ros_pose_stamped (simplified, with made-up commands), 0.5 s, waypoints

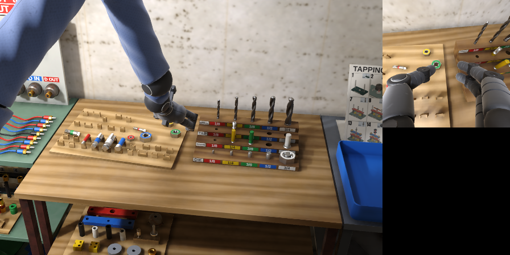R 261 -1017 115, 36 -63 -69, -87 -49 -1, 49, tips 0 -36 177, 15 35 178, -15 35 178. Base. Camera -827 -118 967, 64 -56 -53, -66 -76 1
pose: {position: {x: 0.2611, y: -1.0170, z: 0.1153}, orientation: {x: 0.792, y: -0.466, z: 0.343, w: 0.193}}
gripper: {position: 0.0485}
thumb: {thumb_x: 0.0000, thumb_y: -0.0362, thumb_z: 0.1766}
index: {index_x: 0.0152, index_y: 0.0349, index_z: 0.1778}
middle: {middle_x: -0.0152, middle_y: 0.0348, middle_z: 0.1782}
base: {forward: 0.0000, left: 0.0000, turn_left: 0.000}

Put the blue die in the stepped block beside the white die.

pose: {position: {x: 0.3434, y: -0.9670, z: 0.1056}, orientation: {x: 0.881, y: -0.460, z: 0.104, w: 0.037}}
thumb: {thumb_x: 0.0000, thumb_y: -0.0363, thumb_z: 0.1766}
index: {index_x: 0.0152, index_y: 0.0350, index_z: 0.1777}
middle: {middle_x: -0.0152, middle_y: 0.0349, middle_z: 0.1781}
